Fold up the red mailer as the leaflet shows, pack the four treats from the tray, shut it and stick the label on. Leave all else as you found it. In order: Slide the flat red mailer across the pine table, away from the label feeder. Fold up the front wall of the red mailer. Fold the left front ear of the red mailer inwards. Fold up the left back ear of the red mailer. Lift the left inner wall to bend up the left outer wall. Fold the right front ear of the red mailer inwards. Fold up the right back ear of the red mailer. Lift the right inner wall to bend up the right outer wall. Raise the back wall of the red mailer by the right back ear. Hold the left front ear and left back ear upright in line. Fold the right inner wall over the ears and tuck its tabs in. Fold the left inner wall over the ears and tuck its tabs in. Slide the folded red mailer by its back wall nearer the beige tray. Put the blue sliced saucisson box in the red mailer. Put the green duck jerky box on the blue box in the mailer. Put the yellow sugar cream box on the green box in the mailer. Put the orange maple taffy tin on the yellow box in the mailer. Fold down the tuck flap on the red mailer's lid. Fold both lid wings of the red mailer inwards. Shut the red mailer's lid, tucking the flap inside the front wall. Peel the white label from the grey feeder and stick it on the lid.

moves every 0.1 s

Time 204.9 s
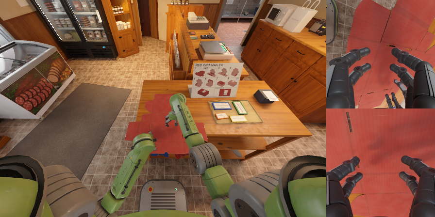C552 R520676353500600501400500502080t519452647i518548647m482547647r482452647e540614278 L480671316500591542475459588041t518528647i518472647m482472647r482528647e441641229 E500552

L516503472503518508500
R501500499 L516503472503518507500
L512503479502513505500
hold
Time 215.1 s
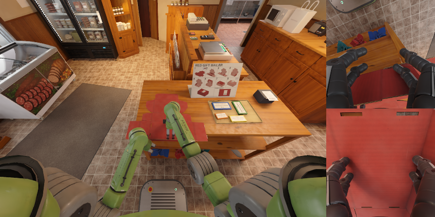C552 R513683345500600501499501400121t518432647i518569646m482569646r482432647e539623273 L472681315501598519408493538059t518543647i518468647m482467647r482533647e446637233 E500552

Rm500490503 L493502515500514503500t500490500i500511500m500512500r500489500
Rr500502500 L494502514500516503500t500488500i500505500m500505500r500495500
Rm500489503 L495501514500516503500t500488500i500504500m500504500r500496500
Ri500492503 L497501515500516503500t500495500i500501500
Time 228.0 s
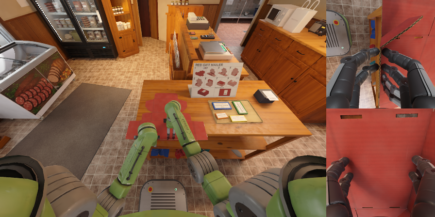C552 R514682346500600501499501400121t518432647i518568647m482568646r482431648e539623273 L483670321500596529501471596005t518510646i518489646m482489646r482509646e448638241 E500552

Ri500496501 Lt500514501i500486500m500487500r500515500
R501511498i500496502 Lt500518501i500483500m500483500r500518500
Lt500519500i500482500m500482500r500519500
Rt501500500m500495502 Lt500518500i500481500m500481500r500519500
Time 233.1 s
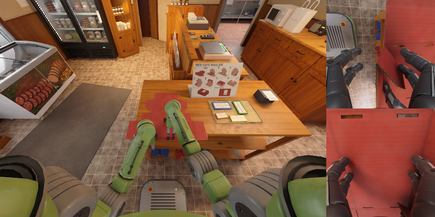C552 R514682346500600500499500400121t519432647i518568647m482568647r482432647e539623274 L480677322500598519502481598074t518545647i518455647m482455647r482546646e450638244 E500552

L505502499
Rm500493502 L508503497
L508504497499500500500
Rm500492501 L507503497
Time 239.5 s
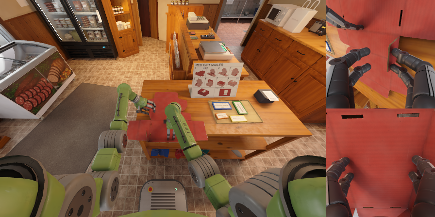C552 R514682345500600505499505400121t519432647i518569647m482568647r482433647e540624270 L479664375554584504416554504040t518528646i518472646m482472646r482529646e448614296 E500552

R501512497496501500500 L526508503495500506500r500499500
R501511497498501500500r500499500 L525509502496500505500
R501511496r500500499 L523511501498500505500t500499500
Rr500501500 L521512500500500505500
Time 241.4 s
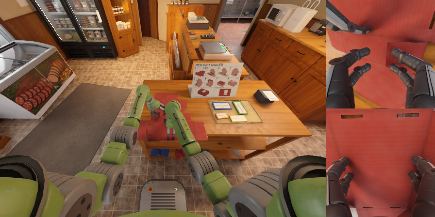C552 R514682345500600500499500400120t518432647i518568647m482568647r482432647e539623273 L495674376542591499409542501040t518528646i518472646m482472646r482528647e458613300 E500552

hold
Rt500501500
Ri500496502 L500500499r500501500
L494494500500500498500
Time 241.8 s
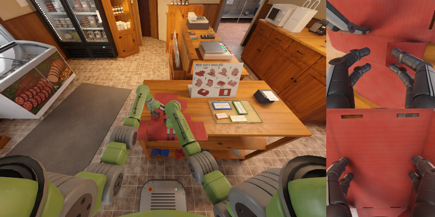C552 R514682345500600500499500400120t518432647i518568647m482568647r482432647e539623273 L495674375542591499409542501040t518528646i518472646m482472646r482528647e458613300 E500552

Rt500501500m500497501 L486485500500500497500
L478479501500500495500
Rm500497501 L473477501500500493500
L471473500500500493500
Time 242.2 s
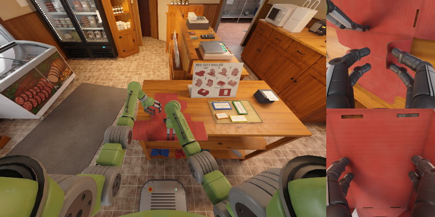C552 R514682345500600500499500400120t518432647i518568647m482568647r482432646e539623273 L486665376549587500413549501040t518528646i518472646m482472646r482528647e453612299 E500552

L470467499500501494500
L468472488500500496500
Rt501500500 L465485472501499498500
Ri500495501r500499500 L464495460502499500500
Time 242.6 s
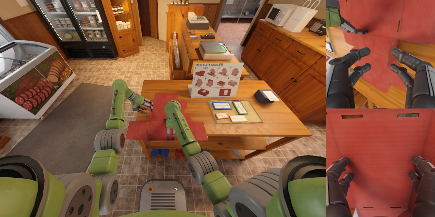C552 R514682345500600500499500400120t518432647i518569647m482568647r482432646e539623272 L474656371553585501415553501040t518528646i518472646m482472646r482528647e447610293 E500552

L464497458502499500500
L463500459502499500500
Rt500501500 L462504460502499500500
Rr500501501 L461511462500500499500
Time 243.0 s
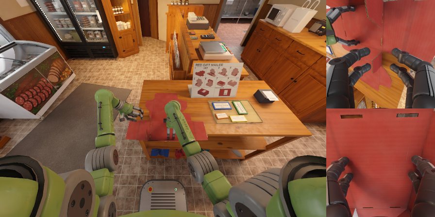C552 R514682346500600500499500400120t519432646i518568646m482567647r482432646e539623273 L456656353554584506416554502040t518528646i518472646m482472646r482528647e443614277 E500552

L461518465498501497500
Rm500498501 L461524468497502496500
Rt499501500 L461527470496502496500
L463531472496502496500
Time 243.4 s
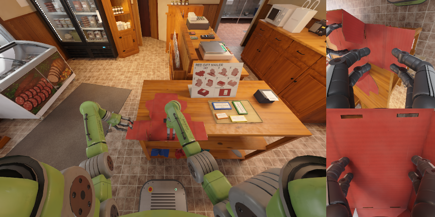C552 R514682346499600500499500400120t519432646i518568646m482568647r482432647e539623273 L440665339559581502419559501040t518528646i518472646m482472646r482528647e439616270 E500552

Re501504495 L465533474497502496500e487513497
Rm500498501 L475540478498502497500
L487546485
Rt500500501 L503537492
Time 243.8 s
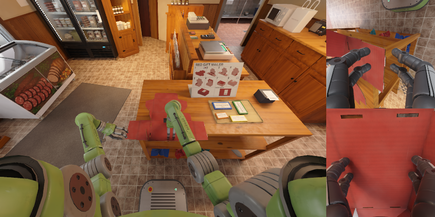C552 R514682346500600500499500400120t518433646i518568646m482568647r482432647e540622273 L432679332562578499422562502040t518528646i518472646m482472646r482528647e435622269 E500552

Ri500496502r500501500 L514518497
L520503499
Rm500498501 L523498499
L517492500
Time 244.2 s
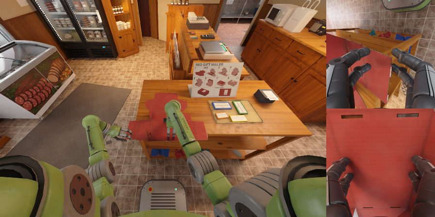C552 R514682346500600500499500400120t518433647i518568647m482568647r482432647e539622273 L439683331561579499421561502040t518528646i518472646m482472646r482528647e438625266 E500552

Rt501499500 L509483501
R501511497500500500500 L505474500
L506466500
Ri500496501 L509461504t500499500
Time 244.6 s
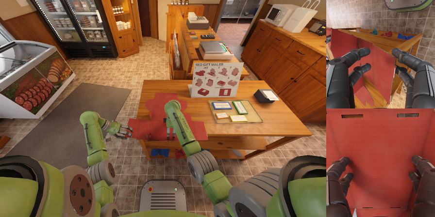C552 R514682346500600500499500400120t519433647i518568647m482568647r482432647e539622273 L442672331561579499421561501041t519529646i518472646m482472646r482529647e440621264 E500552

Rt500499499 L513460509
L519461512r500499499
Rm500499501 L524462512499500501500
Rt500499500 L530464512499500503500t500498500r500498499
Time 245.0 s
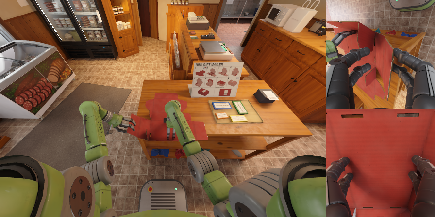C552 R514682346500600500499500400121t519432646i518568647m482568647r482432646e539622273 L449656335560580499420560501041t519529646i518472646m482472646r482529647e442613265 E500552

Rt500499500 L535468512500500506500
L539473512500500508500t500498501
L540478511500500508500
Rm500498500 L542483511500500507500
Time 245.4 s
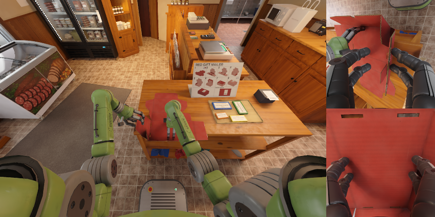C552 R514682346499600500499500400121t519432646i518568647m482568647r482432646e539622273 L465645340551586499414551501040t519528647i518472646m482472646r482528646e446608267 E500552

L542488511500500507500
L538492508500500506500r500500501
Ri500495501 L533496505500500505500t500499499
L524499502501500503500
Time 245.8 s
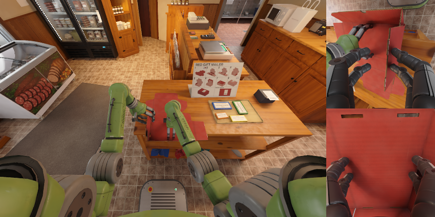C552 R514682346500600500499500400121t519431646i518568646m482568646r482432646e539622273 L479643343543590499410543501040t519528647i518472646m482472646r482528647e451607269 E500552

Rr500501501 L514500501
L493501500501500498500r500500499
Rt500501501 L471502500501500495500
Ri500495502 L455504500503499493500t499500499
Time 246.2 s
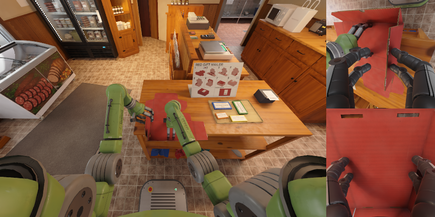C552 R513682346499600500499500400121t519431646i518568646m482568646r482432646e539622273 L476643343545589500411545502039t519527647i518472646m482472646r482528646e450608269 E500552

L449504500505497492500
Rm500498501 L448499500506496492500
Rt499501500 L448492500506496493500
L462491500504497495500t501500500
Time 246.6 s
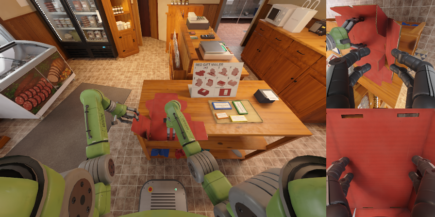C552 R514682346500600500499500400121t518432647i518568646m482568646r482432647e539622273 L453642343556582510417556501039t518527646i518472646m482472646r482528646e444608266 E500552

L483495500
Rm500498502 Lt501501501
hold
hold
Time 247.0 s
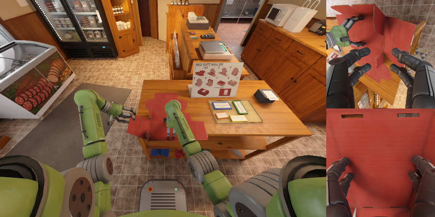C552 R514682346499600500499500400120t518432647i518568647m482568647r482432647e539622273 L451641343556582511418557501040t519528647i518472646m482472646r482528646e442608266 E500552

Rm500498501
R501508496t500504500i500494501m500496500r500503500 L501500501501502502500t500504500i500495500m500495500r500504500
R501501496t500509500i500490500m500491500r500509500 L506501503504506506500t500510500i500490500m500490500r500510500
R502487496501502499500t500512500i500488500m500489500r500512500 L510502505507510510500t500514500i500485500m500485500r500515500
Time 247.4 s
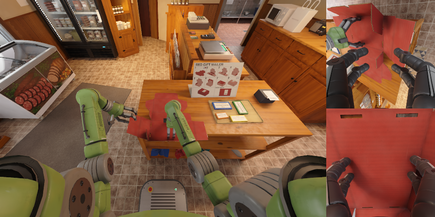C552 R514681345500600500499500400109t518437647i518562647m482563647r482436647e540622272 L452641344553584511415552508053t519535647i518466646m482466646r482534646e443608266 E500552

R505466497502506500500t500511500i500488500m500489500r500513500 L513503505509511512500t500517500i500483500m500482500r500518500
R507448497504510500500t500506500i500488500m500489500r500512500 L513502503509512512500t500517500i500482500m500481500r500518500
R511443493504513500500t500504500i500495500m500490500r500505500 L513503502509512512500t500518500i500481500m500481500r500518500
R514449487503514500500t500504500i500495500m500496500r500505500 L512503503509512512500t500515500i500481500m500482500r500518500
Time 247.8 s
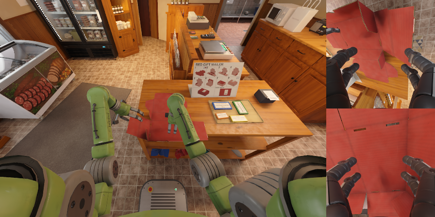C552 R517661343500600505484505401088t518447647i518551647m482550647r482449647e541616269 L456643346540591514411535528097t519557647i518444647m482443647r482556647e446612266 E500552

R517465481503516501500t500506500m500497500r500503500 L512503503509512512500t500514500i500485500m500486500r500515500
R518482477502518502500t500502501i500488500m500490500r500512500 L512503503508511512500
R519493473502519502500t500497500i500499500m500500499r500501500 L513504503508511512500
R519497471502520502500t500502500m500501500r500499500e507498481 L513504502509512513500e507521501
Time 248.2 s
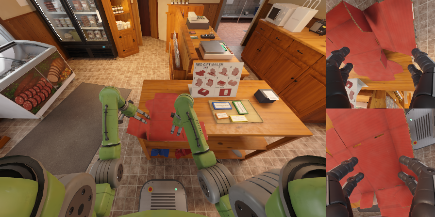C552 R524654334499600509460508409081t518448647i518545647m482546647r482455647e545612258 L461645347526595520412515546120t519568647i518432647m482432647r482568647e449617265 E500552

R519499470502520502500 L513504501509512513500
R519499470503520502500m500501500 L514504501508512511500
R519499470503519502500 L518506502505514509500
R519500470502519502500 L522508501502516508500
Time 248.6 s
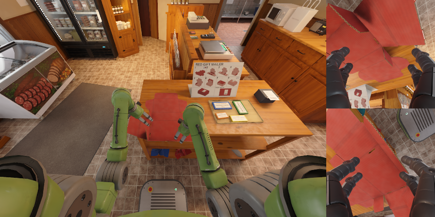C552 R532653322499599514436510424080t518452647i518548647m482548647r482452647e549614244 L467647349516596525422497563121t519568647i518432647m482432647r482568647e452623266 E500552

R518500470502519502500 L525509501500517508500
R518500471503520502500 L526509499499518508500
R517502471503520502500 L525509498500518507500
R515507468502517502500 L525509496500517507500
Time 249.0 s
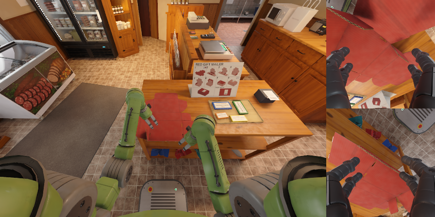C552 R539654310500598519417510445080t518452647i518548647m482548647r482452647e552616228 L477651348511597521441489580121t519568647i518432647m482432647r482568647e455624268 E500552

R512515462501509501500 L525509495500517507500
R509518462 L525509495500517507500
R504512475 L524510495500517507500
R501505491 L523511495500517507500
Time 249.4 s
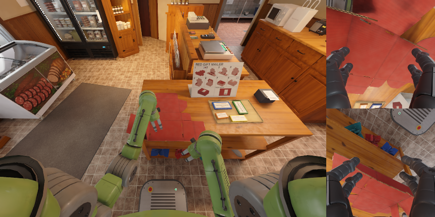C552 R542659299500598520414510449080t518452647i518548647m482548647r482452647e554622215 L487655347505598518464485592121t519568647i518432647m482432647r482568647e459626270 E500552

L521515496500518507500
L520520497499517507500
L519530498495516505500
L517539498491515503500
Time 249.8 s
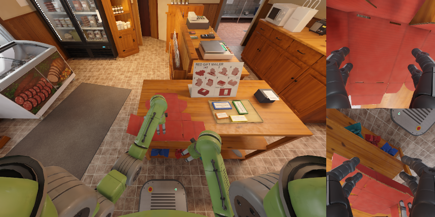C552 R542659299501598519414510449080t518452647i518548647m482548647r482452647e554622215 L496665346500599513489487599121t519568647i518432647m482432647r482568647e463628272 E500552

L512546499488514501500
L507545499489511501500
L502534499494506500500
L500521499
